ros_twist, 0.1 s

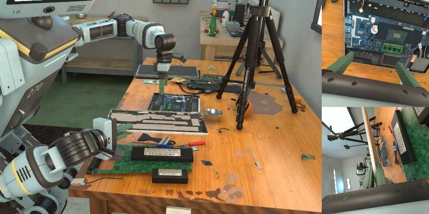R 500 -219 141, 45 89 -11, 2 -14 -99, 7. L 531 316 87, 0 0 -100, 1 -100 0, 110. Base. Camera 721 -1075 597, -13 91 -40, 99 15 3

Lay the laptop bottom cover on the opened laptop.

right_twist: {linear: {x: 0.000, y: 0.000, z: 0.000}, angular: {x: 0.00, y: 0.00, z: 0.00}}
right_gripper: {position: 0.000}
left_twist: {linear: {x: 0.000, y: 0.000, z: 0.000}, angular: {x: 0.00, y: 0.00, z: 0.00}}
left_gripper: {position: 0.110}
cmd_vel: {linear: {x: -0.072, y: 0.151}, angular: {z: -0.07}}
